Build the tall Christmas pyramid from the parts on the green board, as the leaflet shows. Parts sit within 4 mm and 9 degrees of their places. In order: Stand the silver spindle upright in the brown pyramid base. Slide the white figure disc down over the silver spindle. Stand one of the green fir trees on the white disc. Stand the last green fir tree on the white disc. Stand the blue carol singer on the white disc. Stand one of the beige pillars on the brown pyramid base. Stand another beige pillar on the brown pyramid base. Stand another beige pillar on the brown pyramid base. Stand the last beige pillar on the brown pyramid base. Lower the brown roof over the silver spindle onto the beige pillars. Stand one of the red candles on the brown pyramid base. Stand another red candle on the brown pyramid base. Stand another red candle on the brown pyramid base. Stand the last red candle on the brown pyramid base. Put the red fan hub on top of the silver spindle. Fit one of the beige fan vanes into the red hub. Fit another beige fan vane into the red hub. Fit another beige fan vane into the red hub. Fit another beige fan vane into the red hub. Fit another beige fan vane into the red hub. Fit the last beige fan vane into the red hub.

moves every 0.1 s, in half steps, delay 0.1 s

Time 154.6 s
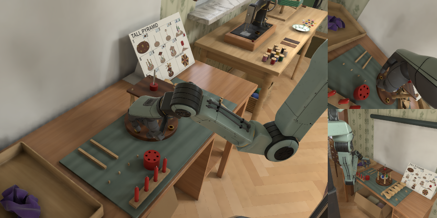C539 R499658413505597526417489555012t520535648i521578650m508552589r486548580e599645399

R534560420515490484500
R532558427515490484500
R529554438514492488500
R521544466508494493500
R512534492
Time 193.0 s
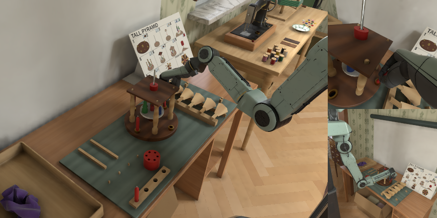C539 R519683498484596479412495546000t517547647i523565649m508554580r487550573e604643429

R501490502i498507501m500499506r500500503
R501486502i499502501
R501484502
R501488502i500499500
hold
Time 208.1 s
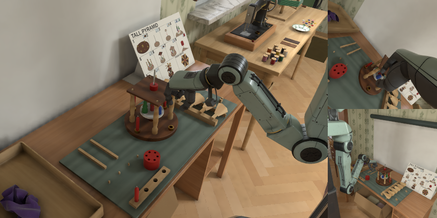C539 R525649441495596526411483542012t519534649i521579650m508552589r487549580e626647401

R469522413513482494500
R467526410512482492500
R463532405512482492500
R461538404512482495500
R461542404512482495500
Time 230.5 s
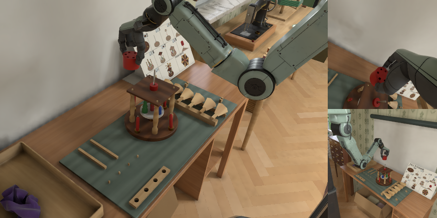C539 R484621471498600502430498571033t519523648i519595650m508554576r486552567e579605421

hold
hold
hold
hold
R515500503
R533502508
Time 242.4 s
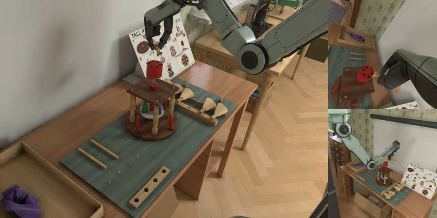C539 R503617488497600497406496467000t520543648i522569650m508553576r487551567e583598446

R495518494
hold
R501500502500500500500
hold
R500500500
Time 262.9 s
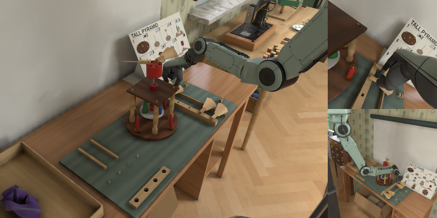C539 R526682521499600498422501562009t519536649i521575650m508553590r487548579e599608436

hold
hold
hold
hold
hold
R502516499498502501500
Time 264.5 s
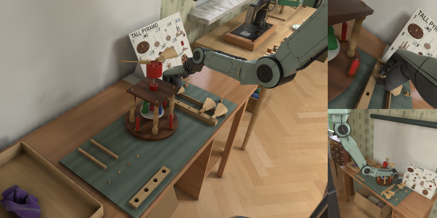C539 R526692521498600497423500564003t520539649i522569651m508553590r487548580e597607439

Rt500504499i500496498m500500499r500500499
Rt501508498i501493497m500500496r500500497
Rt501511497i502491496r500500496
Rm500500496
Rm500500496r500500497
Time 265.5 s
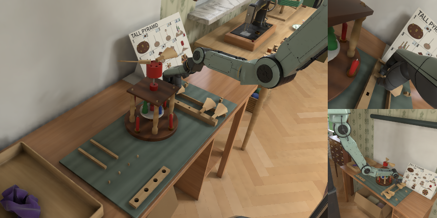C539 R526692521498600497423500564000t520541648i522567650m508553580r487549572e597607439

R494448502500496500500m500500497r500501497
R490432504500490500500
R480420504499480498500m500501498r500501498
R471414504499470498500
R466408506498466501500r500501499
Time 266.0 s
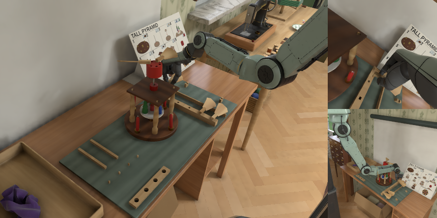C539 R522674521498600497416500555000t519541648i522567650m508554576r487550568e598607438

R464408505498464501500
R464408505497464500500
R464408502497464500500
R464408495496464501500
R463410487496464501500
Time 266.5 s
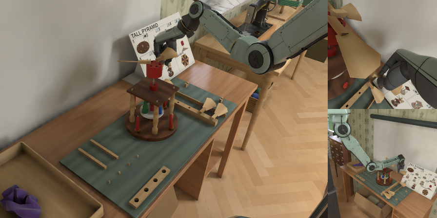C539 R513649522499600496403500525001t519541648i522567650m508554576r487551568e591600448

R461414473497464500500
R460418460498466501500
R463426445498466501500
R468436430497464500500
R476448417497466500500
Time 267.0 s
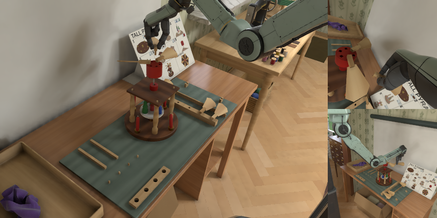C539 R503628511500600495400500492001t519541648i522567650m508554576r487551568e583593455

R484460411496468501500
R489470411496470501500
R492476420497474500500
R494498450497484500500
R496518477497492500500
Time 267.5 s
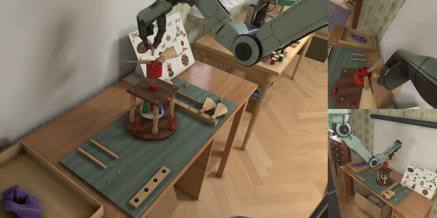C539 R499618489501600494406499465001t519541648i522567650m508554576r487551568e579594450

R499518496
hold
hold
hold
R500500497
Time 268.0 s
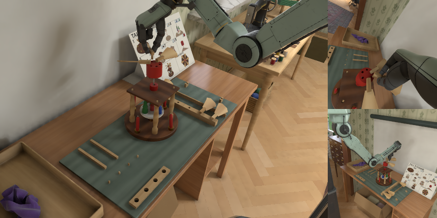C539 R499621488501600493407499463001t519541648i522567650m508554576r487551568e579595448

hold
hold
hold
R498502501499498496500
R498506501496494493500
R498508501495494494500
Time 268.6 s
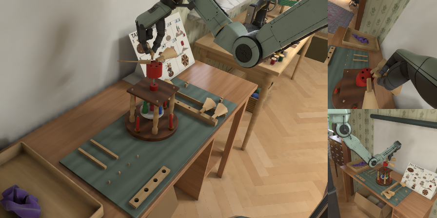C539 R499621488502600493407500463001t519541648i522567650m508554576r487551568e578595449

R500510500
R500508500499498498500
R500506500
R497504500
R496506498
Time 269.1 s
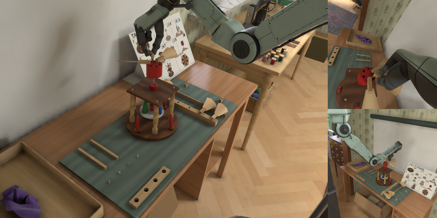C539 R499623488506599490409501460001t519541648i522567650m508554576r487551568e577593450

R497506500
R500506500
R503504500
R504504499
hold
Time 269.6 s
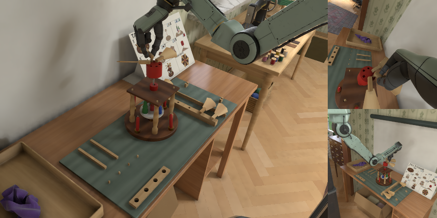C539 R499625488506599490409502460001t519541648i522567650m508554576r487551568e577593450

hold
hold
hold
hold
R500504500
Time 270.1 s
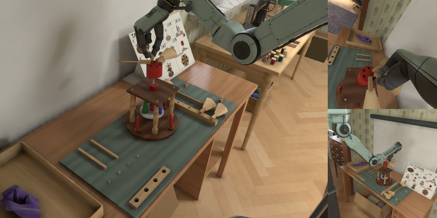C539 R499625488506599490408502460001t519541648i522567650m508554576r487551568e577594450

R500510500
R502514499
R502512499
hold
R500502500
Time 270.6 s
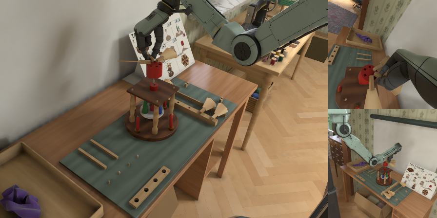C539 R499628487506599490408502460001t519541648i522567650m508554576r487551568e578594449

Rt502509498i501492497
hold
hold
Rt501504499i501496499
R500500500t500499500i500499500
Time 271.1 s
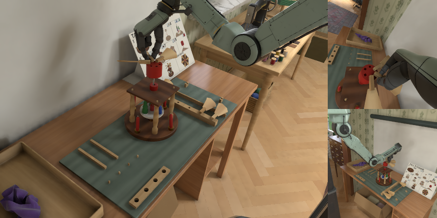C539 R499628487506599490408502460000t519541648i522567650m508554576r487551568e578594449

R500502500i500501500
Rt500499500
Rt500499500
Rt500499500i500501500
Rt500496500i499504500
hold
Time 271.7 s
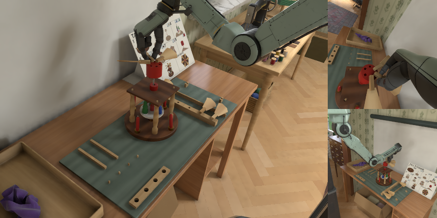C539 R499628487506599490408502460004t519539648i522569650m508554576r487551568e578594449

Ri499505500m500500502r500499503
Ri499504500m500501505r500499506
R500496500t501501500m500499508r500499506
R500482500i500502500m500499504r500499507
R503466503500502500500m500499507r500499506
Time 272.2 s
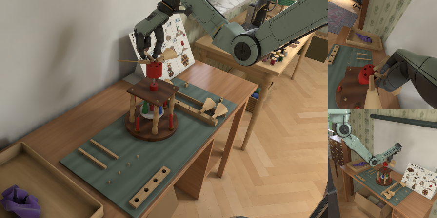C539 R499628487506599490408502460010t519535648i521575650m508554581r487550573e578594449

R523456502497508500500m500498505r500499505
R550452499494514500500
R577464497493520501500m500500503
R595480494490524501500
R602506496487528501500
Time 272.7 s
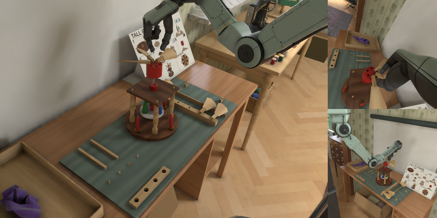C539 R509617487504599487405500469008t520536648i521576650m508551588r487549579e583597449

R599530501487530501500
R593546504487530501500
R592554505489530499500
R589558505489530499500
R586560508489530499500
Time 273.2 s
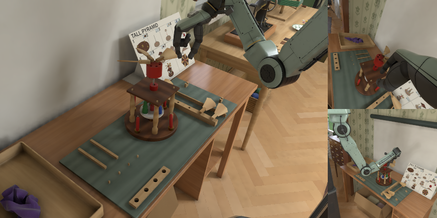C539 R535625487497597476400496497009t520536648i521576650m508552589r487549579e603608438

R580568510487530501500
R573576514487530501500
R563582517489532499500
R553588518489532499500
R541594520489532499500
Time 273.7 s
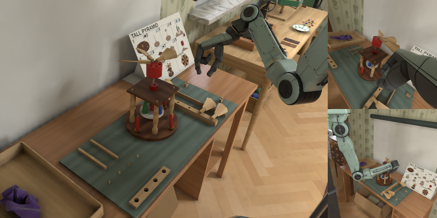C539 R556644490487593467404497527009t520536648i521576650m508552589r487549579e615613425

R532598525489532499500
R524600527490532501500
R519600525492532499500
R518594524492528499500
R514584519494524500500
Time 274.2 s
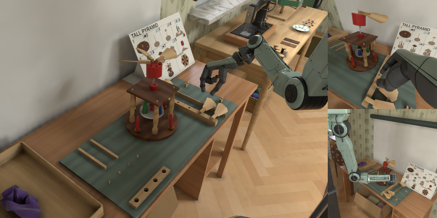C539 R564671496476589461416501555009t520536648i521576650m508552589r487549579e618614421

R505562509497516500500
R496540495
R493518495502502499500
hold
hold
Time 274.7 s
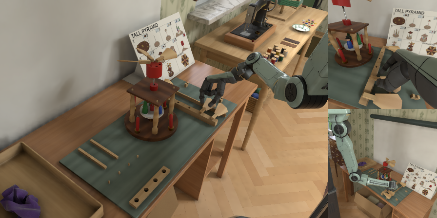C539 R565685498471587461424503564009t520536648i521576650m508552589r487549579e618614422

hold
hold
hold
hold
R496514495497500500500
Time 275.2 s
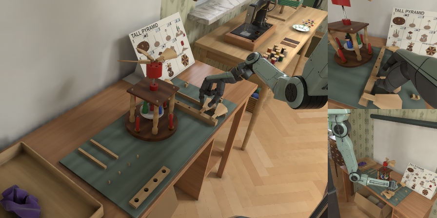C539 R565685498471587461424503565009t520536648i521576650m508552589r487549579e618614422

R492528491496500501500i500498500
R490532488
R492526488t500504499i500494498m500500498r500500499
R496516493t500502500i500497500m499500500r500499500
R497506497t500503500i501496500
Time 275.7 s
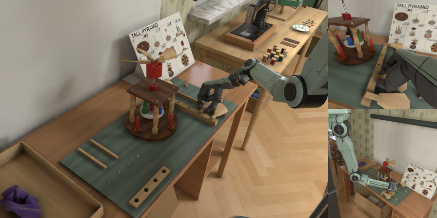C539 R563692495470586459424504564005t520538648i521572649m508552589r487549579e618614422

R499502498t500502501i500498501m500500501r500500501
Rt500503500i501496500
Rt499503500i500496500
Rt499504500
Rt500503499i500497499r500500499
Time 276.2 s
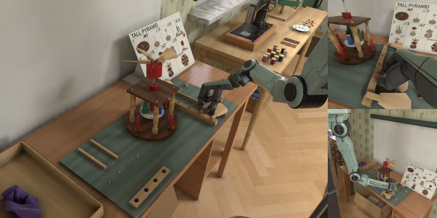C539 R562692495470587460424504564001t520540649i522569651m508552589r487549580e618614422

Rt501506498i501494497m500500497r500500497
Rt501509497i502490496m500500496r500500496
hold
Rm500500496r500500497
Rm500500496r500500497
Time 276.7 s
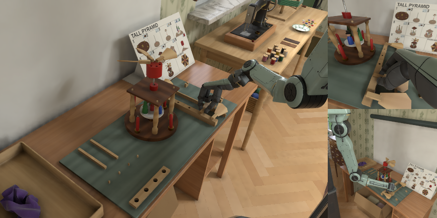C539 R563692495470587460424504564000t520542648i522568650m508552586r487549576e618614422

Rm500500496r500500497
Rm500500496r500500497
R500498500m500500496r500501497
R498482501
R497462503500502500500t501509497m500500497r500501497
